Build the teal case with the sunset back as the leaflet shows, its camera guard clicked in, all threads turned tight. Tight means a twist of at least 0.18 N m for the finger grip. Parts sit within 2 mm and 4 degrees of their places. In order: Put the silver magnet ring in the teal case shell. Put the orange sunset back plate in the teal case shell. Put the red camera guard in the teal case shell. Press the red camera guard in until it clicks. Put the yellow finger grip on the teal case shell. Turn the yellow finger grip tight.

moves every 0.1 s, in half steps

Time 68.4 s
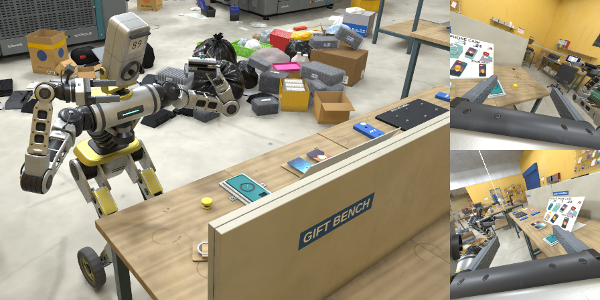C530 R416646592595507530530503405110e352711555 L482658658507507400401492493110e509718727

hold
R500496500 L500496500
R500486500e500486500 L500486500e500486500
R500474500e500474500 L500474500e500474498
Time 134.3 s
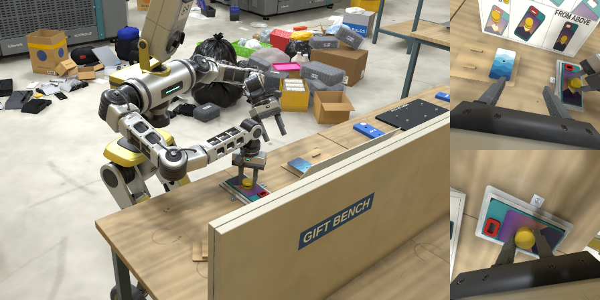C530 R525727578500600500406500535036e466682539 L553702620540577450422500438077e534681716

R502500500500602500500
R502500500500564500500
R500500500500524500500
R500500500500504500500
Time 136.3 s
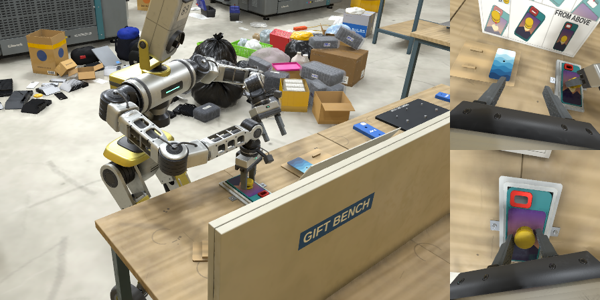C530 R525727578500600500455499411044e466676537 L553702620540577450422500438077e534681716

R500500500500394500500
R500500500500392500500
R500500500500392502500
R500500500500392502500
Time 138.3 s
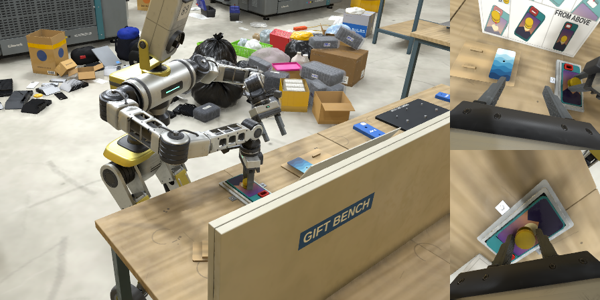C530 R525727578500600500478500598044e467666535 L553702620540577450422500438077e534681716

R500500500500496500500
R500500500500500500496
hold
R500500500500500500496
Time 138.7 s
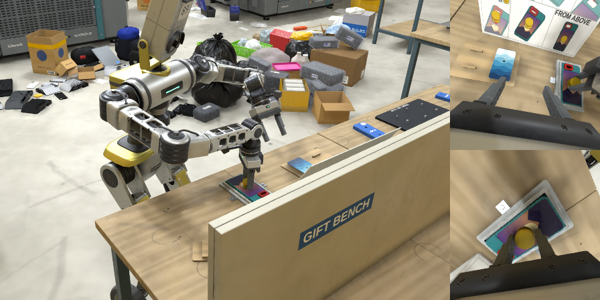C530 R525727578500600500477500597037e468666535 L553702620540577450422500438077e534681716

hold
R500500500500500500496
hold
R500500500500508500496
R500500500500546500505
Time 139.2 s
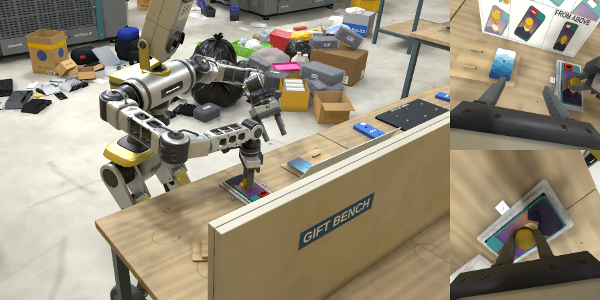C530 R525727578500600500484500599036e468666535 L553702620540577450422500438077e534681716

R500500500500586500500
R500500500500604500500
R500500500500606500500
R500500500500608500500
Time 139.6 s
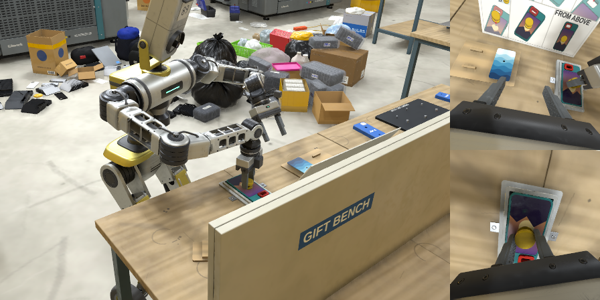C530 R525727578499600500557500582036e467667535 L553702620540577450422500438077e534681716

R500500500498608500500e500512502
R500500500498608500500
R500502500500608498500
R500502500500606498500
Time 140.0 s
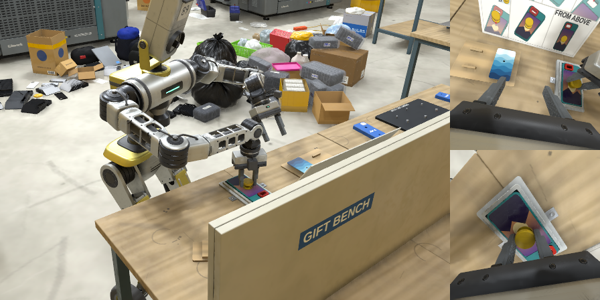C530 R525727578500600500599500515036e467669535 L552702620540577450422500438077e534681716

R500502500500606500500
R502502500500608500500
R500502500500608500500
R500502500500608500500
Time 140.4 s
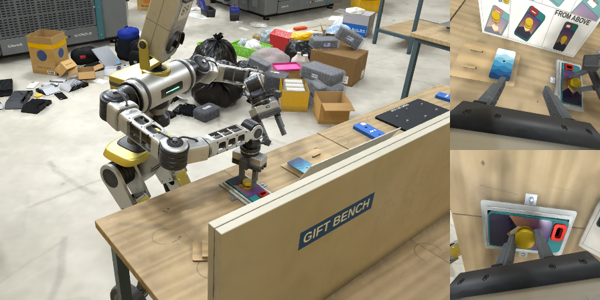C530 R525727578500600500579500439036e467671536 L553702620540577450422500438077e534681716

R500502500498608500500
R500502500498608500500
R500502500498606498500
R500502500498606498500
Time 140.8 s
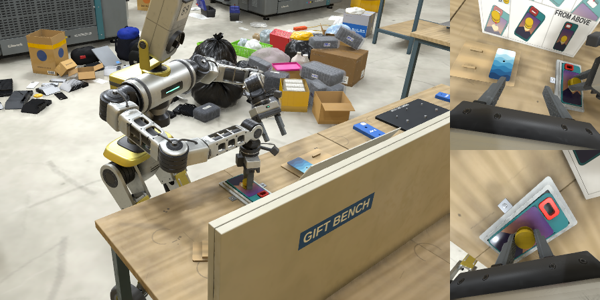C530 R525727578500600500510500401036e467673536 L552702620540577450422500438077e534681716

R500502500498608500500
R500502500500608500500
R500502500500608500500e499520506
R500502502500608500500
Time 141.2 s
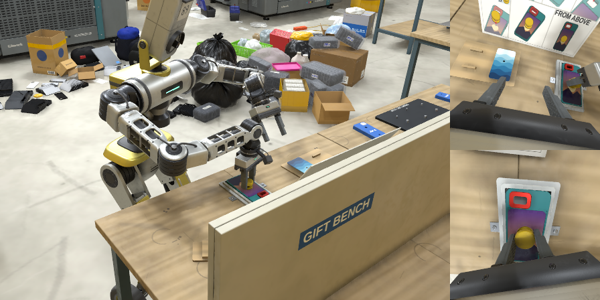C530 R525727577500600500435500424036e466677537 L552702620540577450422500438077e534681716

R500502502500606500500
R500502502500606500500
R500502502500606500500
R502502500500590500500
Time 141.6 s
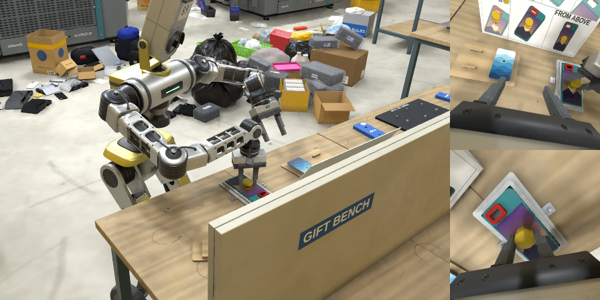C530 R525727578500600500400500490037e466680538 L552702620540577450422500438077e534681716

R502502500500566500505
R500500500500536500500
R500500500500514500500
hold
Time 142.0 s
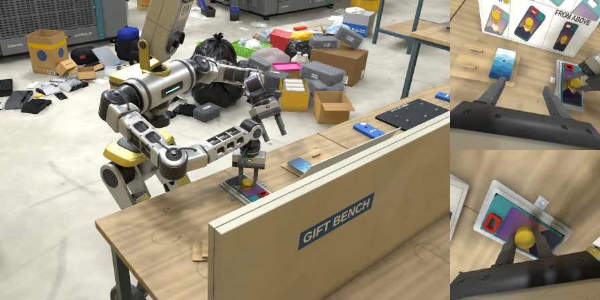C530 R525727578500600500401500512036e466681538 L553702620540577450422500438077e534681716

hold
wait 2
R500500500500518500504
R500500500500534500500
R500500500500542500500
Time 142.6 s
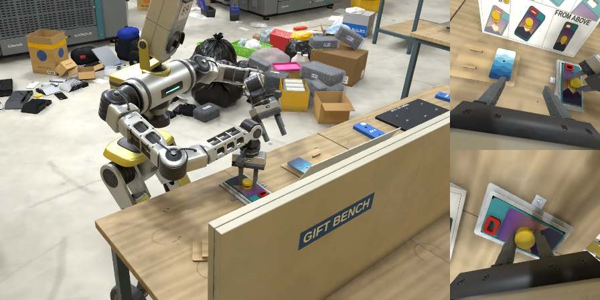C530 R525727578500600500403500523037e466682538 L553702620540577450422500438077e534681716

R500500500500544500500
R500500500500530500500
hold
hold
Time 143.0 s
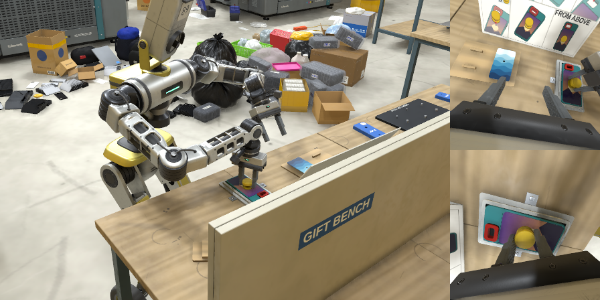C530 R525727578500600500409500542036e466682539 L553702620540577450422500438077e534681716

R500500500500504500512
hold
R500496500500502500527
R500470500
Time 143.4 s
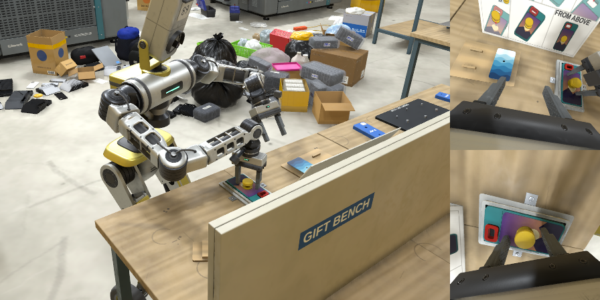C530 R525727578500600500410500543075e466682539 L553702620540577450422500438077e534681716

R498440500
R479418502e502448480
R456414504e491424464
R430430505e472420452
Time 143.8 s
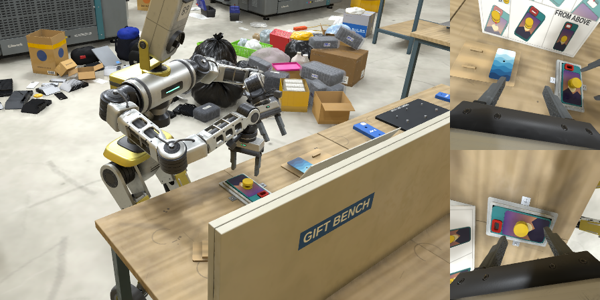C530 R521711578500600499410501543075e466672534 L553702620540577450422500438077e534681716

R411452508e460430452
R409468509e454446455
R421476507e462454466
R453488503e477472481
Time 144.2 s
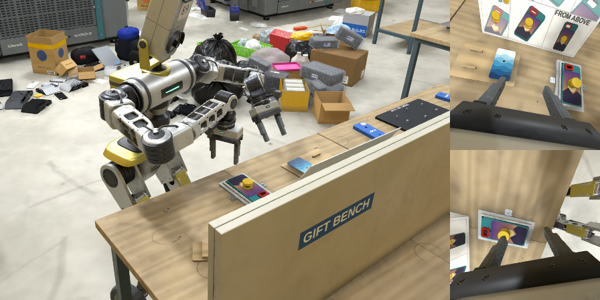C530 R503702580501600499410501543075e457659525 L552702620540577450422500438077e534681716

R484498501
hold
hold
hold
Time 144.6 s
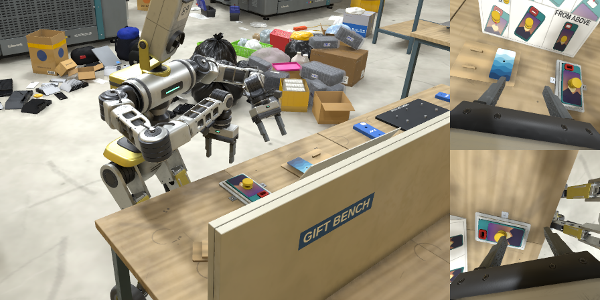C530 R501702580500600500410500543075e456658524 L553702620540577450422500438077e534681716

hold
hold
hold
hold
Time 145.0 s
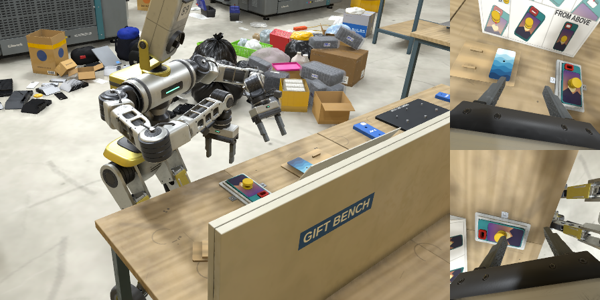C530 R501702580500600500410500543075e456658524 L553702620540577450422500438077e534681716

hold
hold
hold
hold
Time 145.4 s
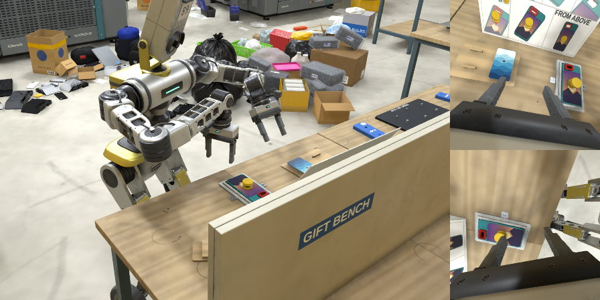C530 R501702580500600500410500543075e456658524 L553702620540577450422500438077e534681716

done
